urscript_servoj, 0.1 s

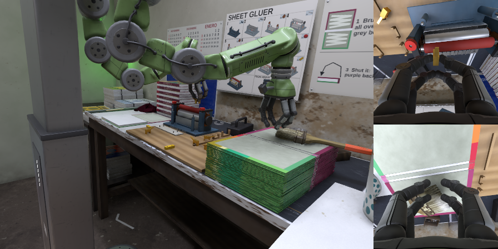R joints 29 -17 77 51 129 138 16, 456 -399 1017, 7 -1 -100, 13 99 0, 19, tips 18 -17 146, 18 18 147, -18 18 147, -18 -18 147. L joints -18 3 35 89 122 139 46, 548 72 1037, 32 -2 -95, 11 99 1, 7, tips 18 11 146, 18 -11 146, -18 -6 144, -18 5 144. Torso joints 812. Base. Camera -251 -766 1185, 63 74 -25, 77 -64 5
servoj([0.5114, -0.2910, 1.3507, 0.8894, 2.2530, 2.4097, 0.2810]) # right
rq_move(216) # right
set_thumb([0.018, -0.017, 0.146]) # right
set_index([0.018, 0.018, 0.147]) # right
set_middle([-0.018, 0.018, 0.147]) # right
set_ring([-0.018, -0.018, 0.147]) # right
servoj([-0.3058, 0.0564, 0.6049, 1.5494, 2.1343, 2.4209, 0.7990]) # left
rq_move(242) # left
set_thumb([0.018, 0.011, 0.146]) # left
set_index([0.018, -0.011, 0.146]) # left
set_middle([-0.018, -0.006, 0.144]) # left
set_ring([-0.018, 0.005, 0.144]) # left
set_torso([0.812])
set_base([0.000, 0.000, 0.0000])

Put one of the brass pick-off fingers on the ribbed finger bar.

servoj([0.3793, -0.3249, 1.4076, 0.8368, 2.3318, 2.3410, 0.1037]) # right
rq_move(215) # right
set_thumb([0.018, -0.018, 0.146]) # right
servoj([-0.2498, 0.2212, 0.5101, 1.4212, 2.1778, 2.3223, 0.9085]) # left
rq_move(255) # left
set_thumb([0.018, -0.001, 0.140]) # left
set_index([0.018, 0.007, 0.137]) # left
set_middle([-0.018, 0.007, 0.137]) # left
set_ring([-0.018, -0.007, 0.138]) # left
set_torso([0.805])
set_base([0.000, 0.000, -0.0003])
